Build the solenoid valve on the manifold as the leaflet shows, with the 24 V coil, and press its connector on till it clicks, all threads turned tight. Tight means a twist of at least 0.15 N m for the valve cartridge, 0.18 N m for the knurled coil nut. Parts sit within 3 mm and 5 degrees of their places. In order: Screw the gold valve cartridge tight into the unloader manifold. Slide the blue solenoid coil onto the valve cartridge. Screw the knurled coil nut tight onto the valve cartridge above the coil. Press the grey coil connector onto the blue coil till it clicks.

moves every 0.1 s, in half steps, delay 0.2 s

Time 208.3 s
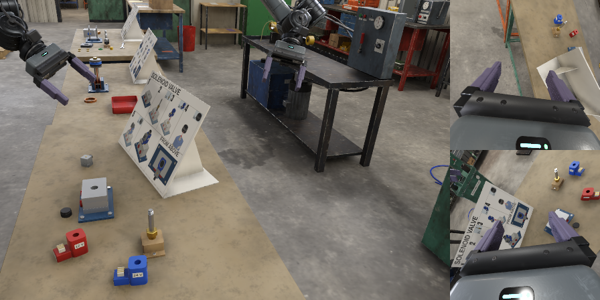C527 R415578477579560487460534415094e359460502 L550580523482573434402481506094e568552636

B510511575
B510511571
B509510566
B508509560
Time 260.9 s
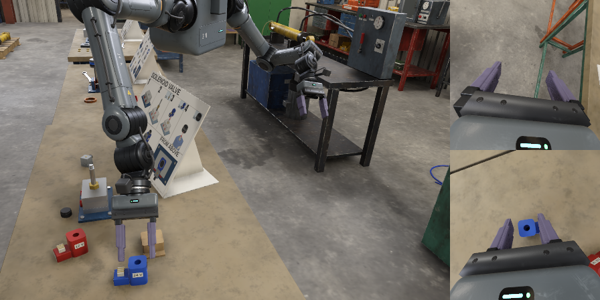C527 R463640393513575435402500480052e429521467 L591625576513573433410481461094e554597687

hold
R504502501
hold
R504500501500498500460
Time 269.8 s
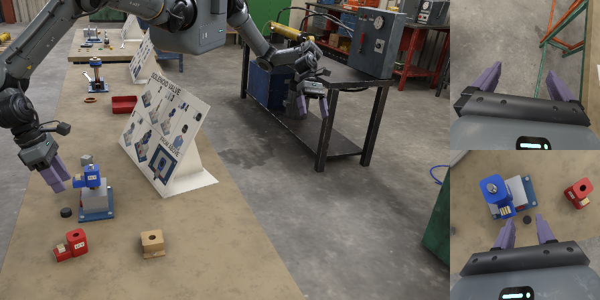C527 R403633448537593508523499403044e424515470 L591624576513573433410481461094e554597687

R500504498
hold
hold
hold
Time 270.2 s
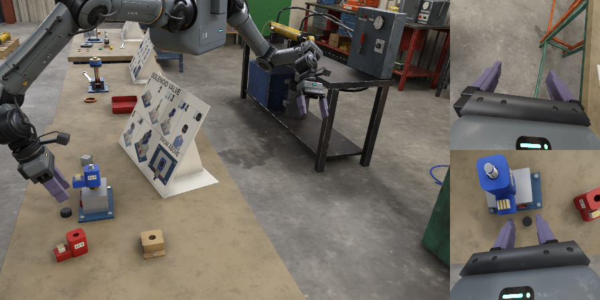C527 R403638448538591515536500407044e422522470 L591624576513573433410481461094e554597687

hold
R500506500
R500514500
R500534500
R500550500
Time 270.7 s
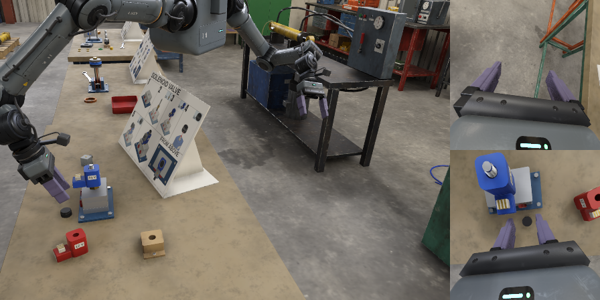C527 R403639448538592514536500407044e422522470 L591625576513573433410480461094e554597687

R500554500
R500546500
R500530500500500500500
R500512500
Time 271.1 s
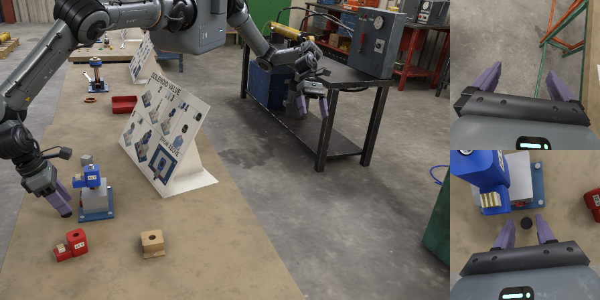C527 R403648448538591514536500407044e420530470 L591625576513573433410481461094e554597687

R500504498
hold
R500500500
R500500500500500500460
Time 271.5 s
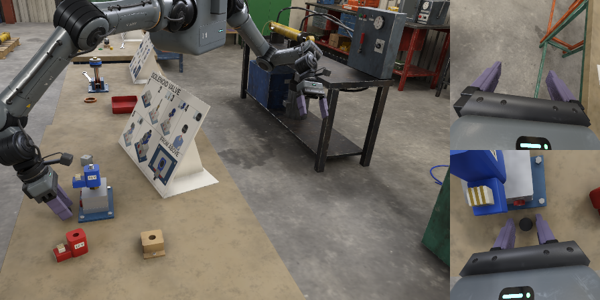C527 R403652448538591515536500407044e420534470 L591625576513573433410481461094e554597687

R500500500500500500460
R500500500500500500460
hold
R500498500500500500470
hold
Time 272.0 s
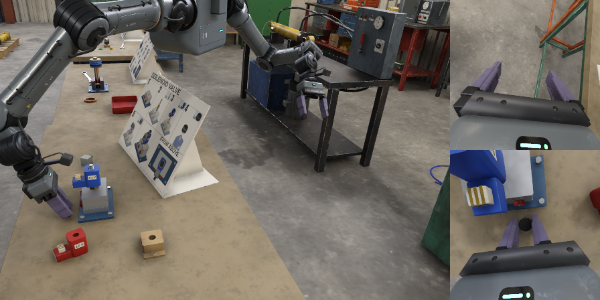C527 R403652448538591514536500407027e420534470 L591625576513573433410480461094e554597687

R500500500
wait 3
R500498500
R500494500
R500480500500498500500
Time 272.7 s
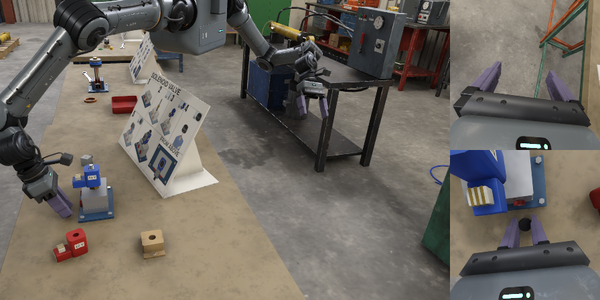C527 R403652448538591515536500407027e420534470 L591625576513573433410480461094e554597687

R500464502500496500500
R502436501500488502500
R505412505500480502500
R508396508500476500500
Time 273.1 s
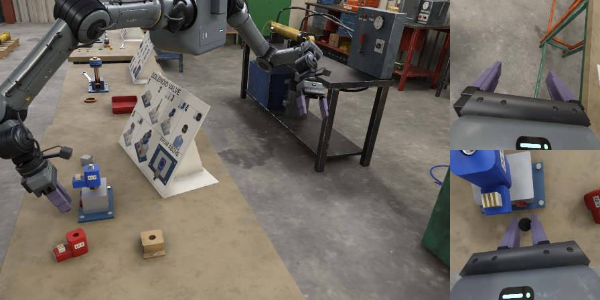C527 R403646448537592515538500408027e421530470 L591625576513573433410481461094e554597687

R514392515500472500500
R526396524502468500500
R539408532502466500500
R548442538502468500500
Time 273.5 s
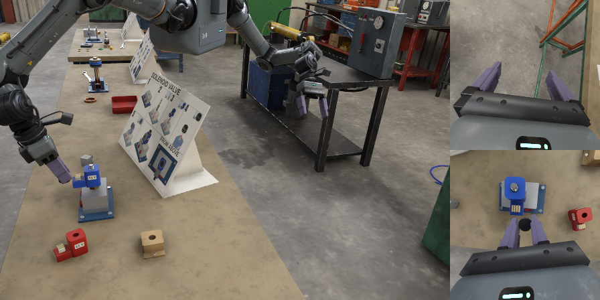C527 R406624451533592521556499417027e428511470 L590625576513573433410480461094e554597687

R553478541504472499500
R544508537504478499500
R528522524501482498500
R513518513
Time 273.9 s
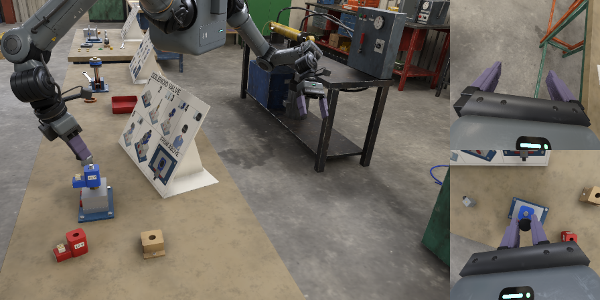C527 R416614459527592529573500431027e444498471 L591625576513573433410481461094e554597687

R505508503500496500500
R500504500
hold
R500500500
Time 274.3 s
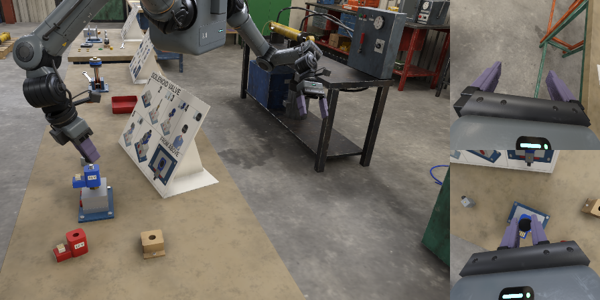C527 R419617461526591531577500436026e447499470 L591625576513573433410481461094e554597687

hold
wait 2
R500504500
R500508500
R500514500
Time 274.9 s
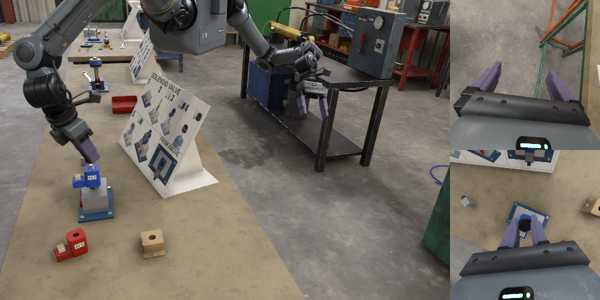C527 R419617461526591531577500436026e448499470 L591625576513573433410480461094e554597687

R500518500
R500516500
R500510500500500500512
hold
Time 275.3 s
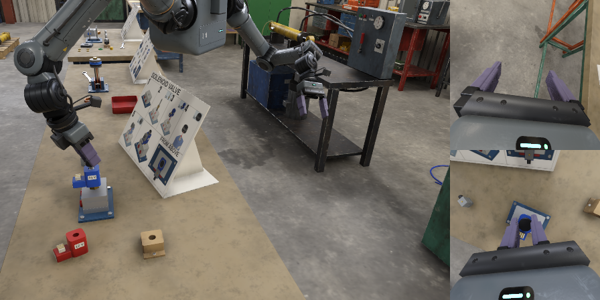C527 R419620461526591531577500436026e447501469 L591625576513573433410480461094e554597687

hold
hold
hold
hold
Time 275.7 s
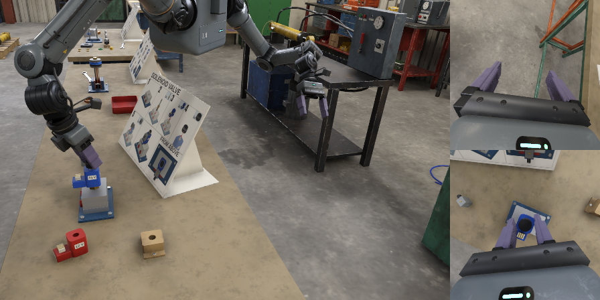C527 R419621461526591531577500436038e446502469 L591625576513573433410481461094e554597687

R498500500499500502500
R498502500492500508500
R500504498483500514500
R501506496471500524500
R497504495462500532500
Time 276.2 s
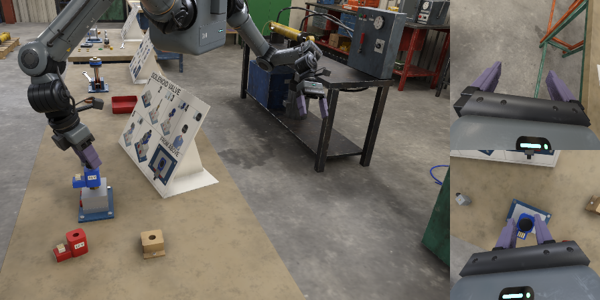C527 R418622461522594527577500436038e448501469 L591625576513573433410480461094e554597687

R495502497466500529500
R498500499476500520462
R498500499488500511500
hold
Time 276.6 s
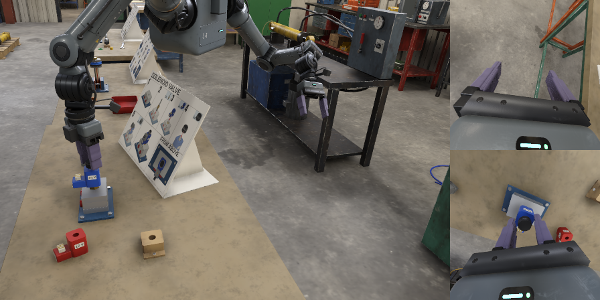C527 R418623460503600503577500436038e461495472 L591625576514573433410481461094e554597687

R500500500
hold
hold
hold
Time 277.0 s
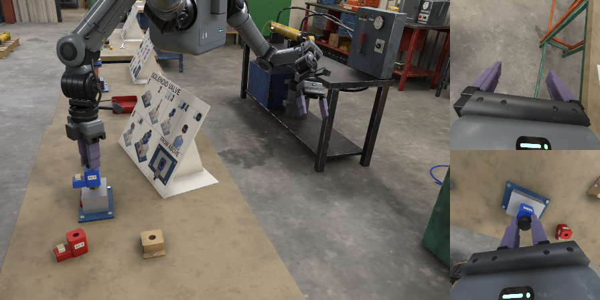C527 R418623460500600500577500436027e464494472 L591624576513573433410480461094e554597687

hold
R500502500
hold
R500504500
R500504500500508500500
R500506500500544500500e492498500
R500506500500584500500
R500506500500604500500
R500506500500608500500e475486506
